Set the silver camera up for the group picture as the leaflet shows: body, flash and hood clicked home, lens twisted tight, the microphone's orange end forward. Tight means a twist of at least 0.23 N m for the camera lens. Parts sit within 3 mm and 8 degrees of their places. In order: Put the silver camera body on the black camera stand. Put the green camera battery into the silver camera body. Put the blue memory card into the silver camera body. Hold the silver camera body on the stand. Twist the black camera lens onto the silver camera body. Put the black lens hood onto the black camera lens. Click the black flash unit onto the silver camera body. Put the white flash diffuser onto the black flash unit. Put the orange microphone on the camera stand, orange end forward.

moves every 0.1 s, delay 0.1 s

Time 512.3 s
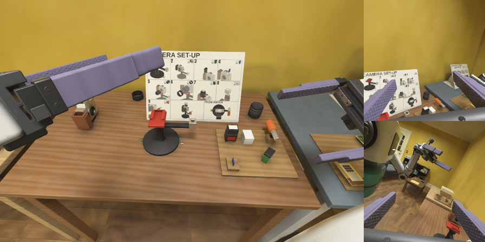C544 R553555306401507485484472595128e621580247 L480526310564507576574468441128e402585240 E477544

hold
B501500495
B503500484
B507500468
R501500500 L501500501 B510500454
B512499443
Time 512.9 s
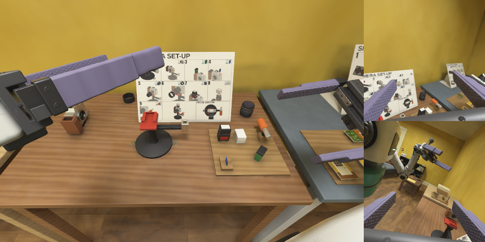C544 R553555306401507485484472595128e621580248 L481526310564507576574468441128e402585237 E477544

B513499436
L501500500 B513499433
B513499434
B512499440
B510500449
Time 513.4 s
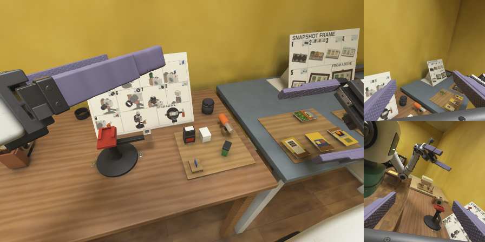C544 R554555306401507486484472595128e621580248 L481526310564507576574468441128e402585237 E477544

B508500461
B505500476
hold
R499500500 L499500499
hold
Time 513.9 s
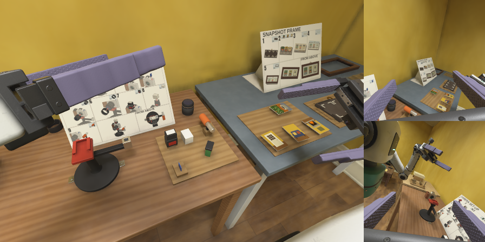C544 R553555306401507485484472595128e621580246 L481526310564507576574468441128e402585240 E477544

hold
hold
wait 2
E510500
E535500
E565500
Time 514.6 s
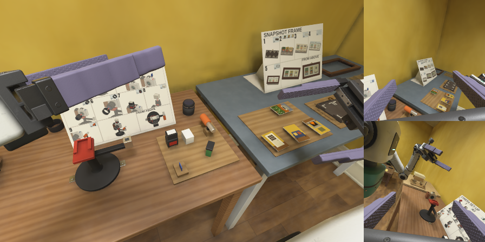C544 R554555305401507486485472595128e621580245 L481526310565507576573468440128e402585241 E478544

E586500
E586500
E564500
hold
hold
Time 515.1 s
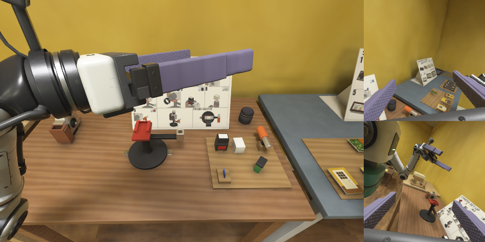C544 R580555279403507525522472593128e619580198 L514526311589507545545468417128e415585277 E500544

hold
hold
hold
hold
R499499500 L499500501499499501460
R497491498 L493503508497496504460
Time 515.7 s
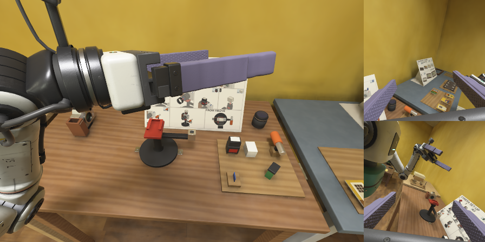C544 R582555275405507530527472592128e617580192 L519526310591507541541468415128e417585281 E503544

R494482497 L486506516494492508460
R492475496 L475510526493490510500
R491472495 L466513534493490510461
R492476496 L461515536493491508500
R494481497 L459515535494492507500
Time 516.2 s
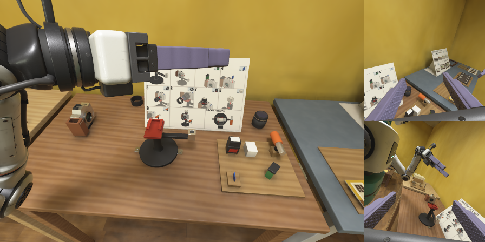C544 R579545273405508530527472592128e619578193 L508530322582524552557466425076e412577285 E503544

R497490498 L459517533495493507500
L459518532495493507500
L459519531495493507500
L458520529496493506500
L457521528496494506500e485500488
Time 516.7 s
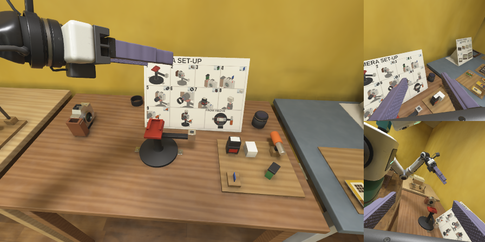C544 R577540272405507530527472592128e620577193 L485540340570540559571468437076e399574279 E503544

L457521527496494506500
L457523525496494506500
L457524523496494506500
L456524522496494505500
L456525521496494505500
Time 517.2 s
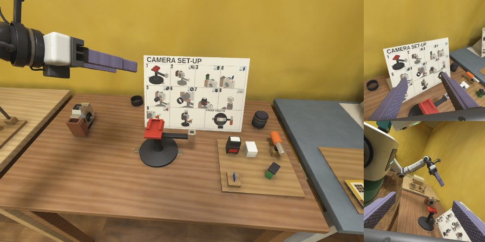C544 R577540272405507530527472592128e620577193 L461552355559552562580471448076e390573273 E503544

L456527520496493506500
L456528519496493506500
L456529517496494506500e494499493
L457530515495494506500
L457531514495493506500
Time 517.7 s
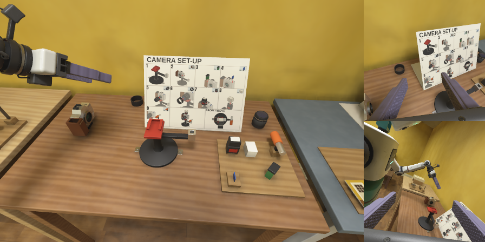C544 R577540272405507530527472592128e620577193 L436568366546562563588476459076e385572267 E503544

L457532513496493506500
L458534511496493507500
L458535510495493507500
L459537509495493507500
L461538509495492508500
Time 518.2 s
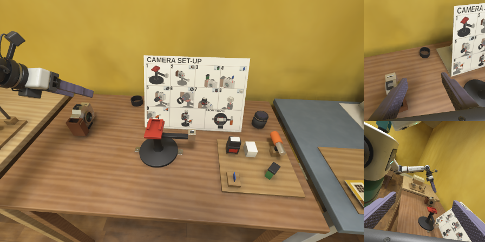C544 R577540272405507530527472592128e620577193 L412586372530573562595484473076e382571264 E503544

L465539509494491509500
L471538510493490509500e510504510
L481531509494491508500e512505512
L490521507496493507500
L496510504498496504500
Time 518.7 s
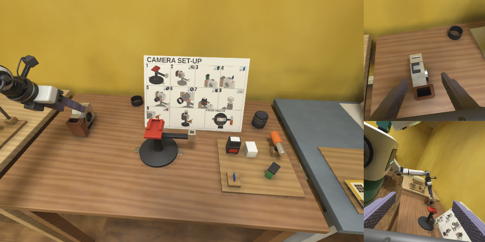C544 R577540272405507530527472592128e620577193 L395607377509583556599496490076e385572268 E503544

hold
hold
hold
L498512506
L497525512500500501500
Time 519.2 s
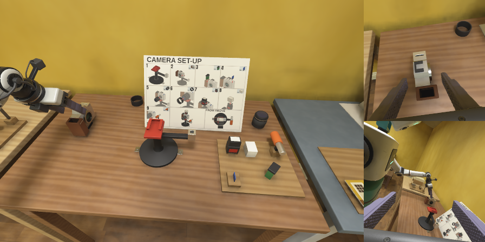C544 R577540272405507530527472592128e620577194 L394610379504584555600500493076e387572269 E503544

L499531517
L501532520
L501530519
L501526517
L501519513
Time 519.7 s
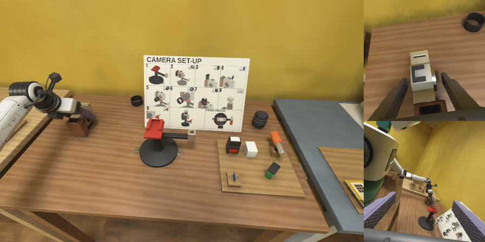C544 R577540272405507530527472592128e620577193 L393627388504584554600500493076e395574276 E503544

L501512508500499500460
L500506504500499500460
L500502502500500500460
hold
L500500500500500500460
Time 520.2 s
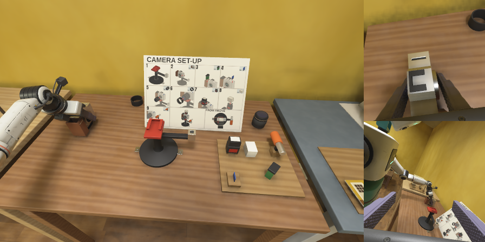C544 R577540272405507530527472592128e620577193 L393632392503584554600500493049e400573281 E503544

L499500500500500500460
L500500500500500500490
L500500500500500500490
L500500500500500500490
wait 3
L501488499500504500500
L504476498500508500500
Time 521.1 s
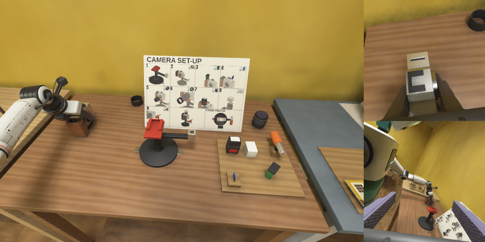C544 R577540272405507530527472592128e620577193 L394631391504584554600500492045e400573281 E503544

L510466496501513500500
L519464490500517500500
L525464485500518500500
L532465481500519500500e491499493
Re501497498 L537467477500519500500
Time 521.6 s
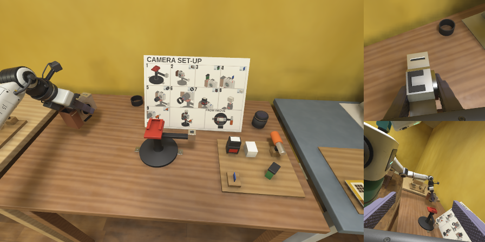C544 R577540272405507530527472592128e620577193 L403614386518584551594501465045e394570278 E503544

L539468475500518500500
L541469473500517499500
L542471472499516499500
L543473472499515500500
L543474472499515500500
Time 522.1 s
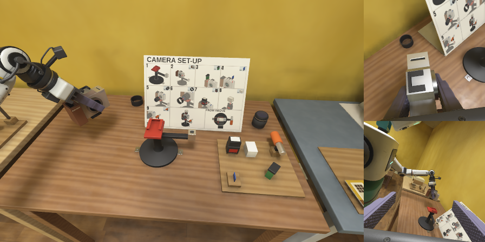C544 R577540272405507530527472592128e620576193 L425598372534584543578501437045e390570275 E503544

L543475472500515500500
L544476471500515499500e507501506
L545477471499516499500
L545478471499516500500
L545480470500516500500
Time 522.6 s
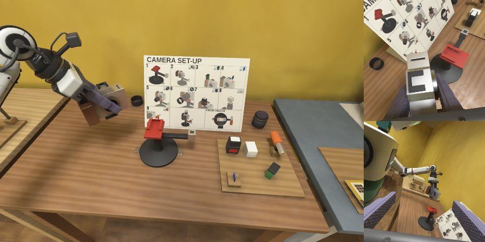C544 R577540272405507530527472592128e620576193 L449585356544584531556501417045e392569277 E503544

L545481470500517499500
L544484472500518499500e513494514
L542487474500519500500e511490514
L536493477499519500500
L530498482499519500500
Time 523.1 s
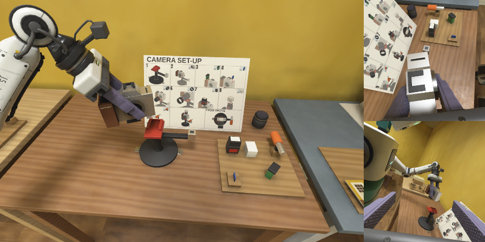C544 R577540272405507530527472592128e620576193 L473577340551585514525501403045e398566284 E503544

L524505488500519499500
L517511494500517499500e506495506
L509516500500513500500e502495503
L503516504500508500500
R500500500 L501510502500504500500
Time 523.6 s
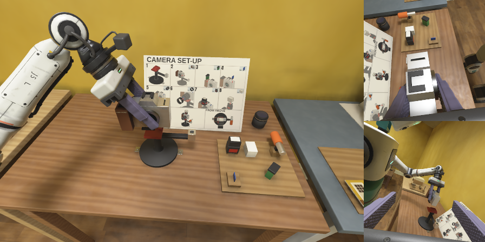C544 R577540272405507530527472592128e620577193 L483583337554584497494500400045e404564289 E503544

L499503501
L499499500
hold
L500500500
L499510501
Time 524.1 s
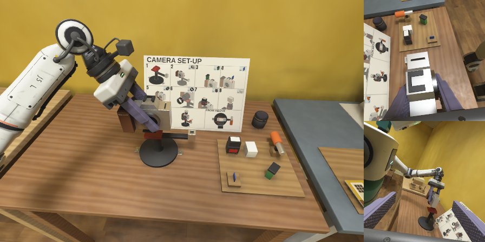C544 R577540272405507530527472592128e620576193 L483585337554584496492500400045e405565289 E503544

L499521501
L499523501
L499518502
L499512503
L500506505
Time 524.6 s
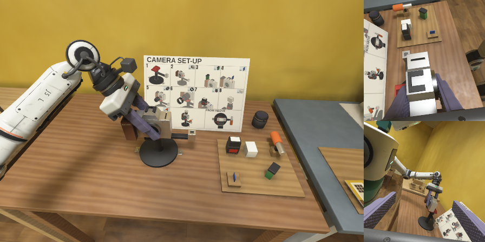C544 R577540272405507530527472592128e620576193 L482596338554584496492500400045e404569286 E503544

L500502506
L500499508
L501499513
L501499517
L501498518
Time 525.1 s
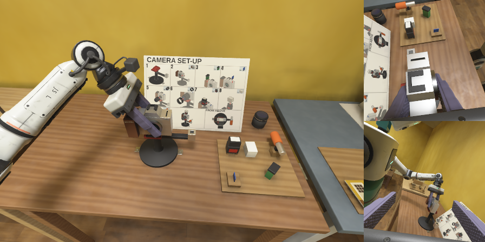C544 R577540272405507530527472592128e620576193 L483597343554584496492500400045e407568288 E503544

L501498518501499500500
L501499516503499500500
L500498513503500500500
L500498514504500500500
L500498518506499500500
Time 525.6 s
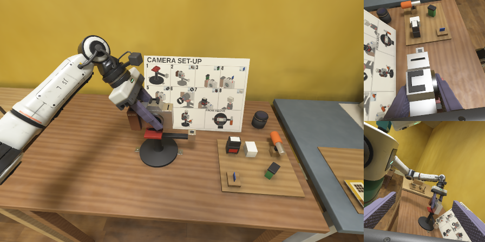C544 R577540272405507530527472592128e620577194 L483597350554584496492500400045e411565292 E503544

L500498518
hold
L499498513505499500500
L499498507503499500500
L499498501502499500500
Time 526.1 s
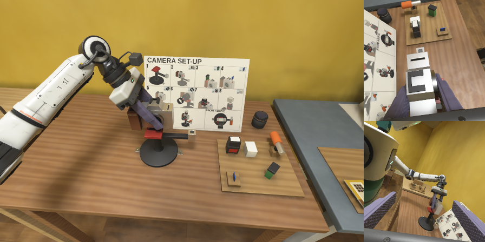C544 R577540272405507530527472592128e620577193 L483597350554584496492500400045e412565292 E503544

L499498497501499500500
L499498496
hold
hold
L499499498500500500516
L500499499
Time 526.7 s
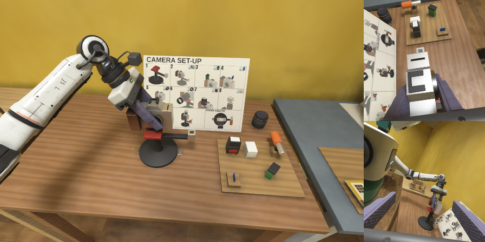C544 R577540272405507530527472592128e620576193 L483597349554584496493500400045e410565291 E503544

L500499499
hold
hold
L500501500
hold
hold
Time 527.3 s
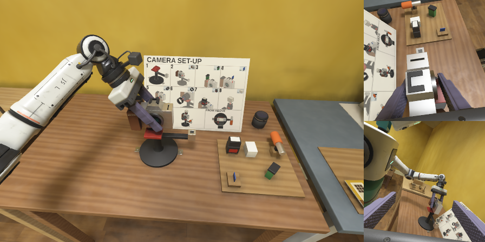C544 R577540272405507530527472592128e620576193 L483596350554584496493500400061e411565291 E503544

R503505503496506497460 L494491500
R507511506491511495460 L488481501
R511519508489513494460 L481470501
R516527512489513493500 L477465501
R520534515489513493460 L478466502500497500500
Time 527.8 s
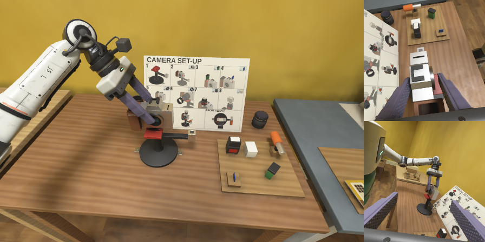C544 R581547275412519543540481590109e619576189 L477586350554584497493501400061e408561292 E503544

R523539517489514493460e497495487 L481471503500493500500e492491498
R524541517489513494475e497494488 L484476503501488499500
R523540516491512494500e498495492 L485481503501484498500
R518532513493509495500 L484485503501482498500
R512521509495506497500 L483487503501482499500
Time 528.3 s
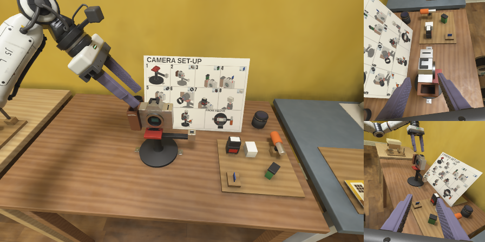C544 R593568284427538557558492581055e617573183 L467572351555583509514502401061e401557290 E503544

R506510504 L481488503502482498500
L479490502502482498500
L477495502501482498500
L476498502501482498500
L476502502501482498500
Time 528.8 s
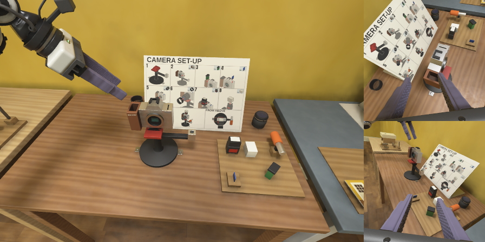C544 R596572286430541558561494579055e617573182 L455568353550581531548504412061e391558282 E503544

L475506502501482499500
L475510501501483499500
L475514501501483498500
L475517502502482498500
L476519501502482499500
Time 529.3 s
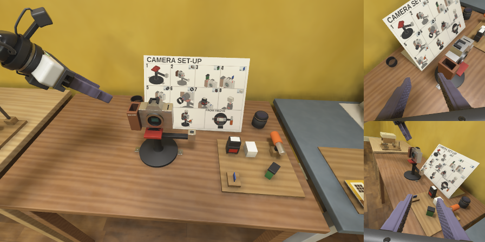C544 R595572286430541558561494579055e617573182 L441573354539578549575503434061e381560270 E503544

L478522501501482499500
L479523501501482498500
L480523501501482498500
L482522501501482499500
L486520501502482499500e500510491
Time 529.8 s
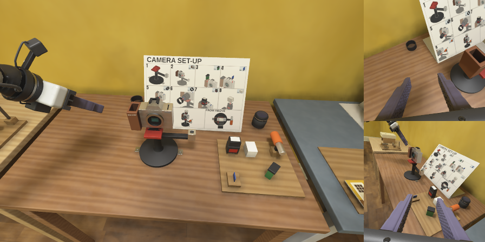C544 R595572286430541558561494579055e617573182 L429585354522576561593502464061e374562258 E503544

L488517500502482498500
L491511500501483498500
L494506500501486499500
L497503500500492500500
L500501500
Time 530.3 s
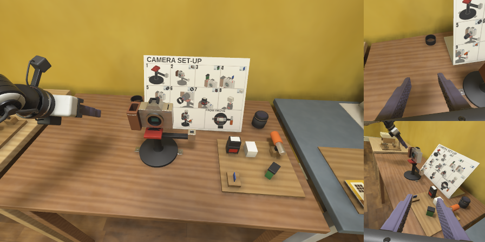C544 R595572286430541558561494579055e617573182 L424591354504574567600500494061e375567255 E503544

hold
L500500500500500500500
B500500501
B497500510
B491500527
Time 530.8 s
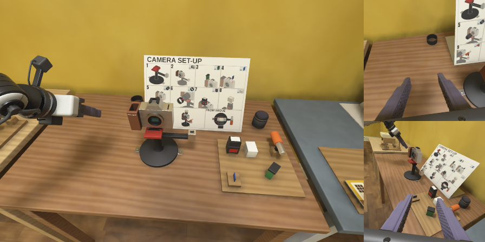C544 R595572286430541558561494579055e617573182 L424591354503574567600500495061e376568256 E503544

R499500500 L499500499 B486499544
R499499500500500499500 L498499498 B483499555
B482499560
B482499558
B485499549
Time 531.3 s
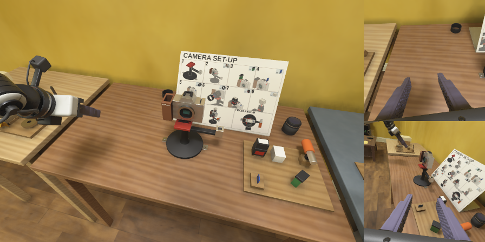C544 R595571286430542558561493579055e617573181 L424591354504574567600500495061e377567259 E503544

B490500534
L501501501 B495500515
R501501500 L502501502
hold
L500500500
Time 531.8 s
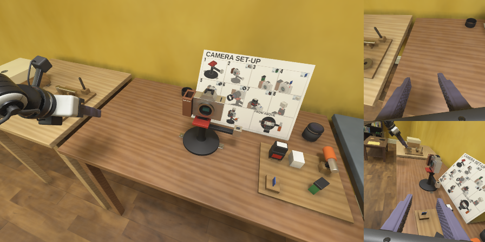C544 R595572286430542558561493579055e617573183 L424591355504574567600500495061e376568256 E503544

hold
hold
hold
R505509503498502499500
R510520507496505497500
R514530512494508496500
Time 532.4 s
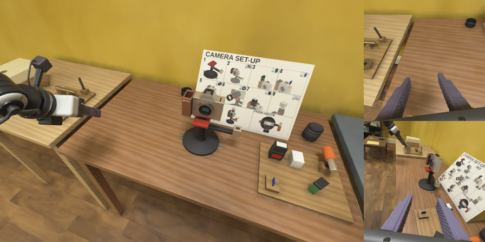C544 R596573286431543558562494578055e617573182 L424591354504574567600500495061e376568256 E503544

R517537515492510496500
R518541516491511495500
R517543517490512494500
R515542518490512494500e509489504
R512539519491512494500
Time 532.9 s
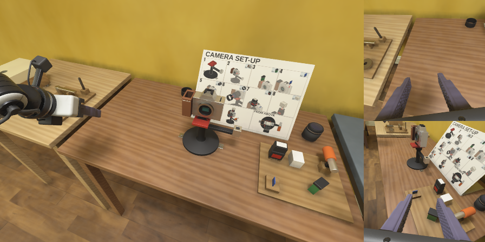C544 R605594294446557562575499566055e619571183 L424591354503574567600500495061e376568256 E503544

R507536519491512494500
R502532518491511494500
R499525514493509495500
R498516511495507496500
R498507506
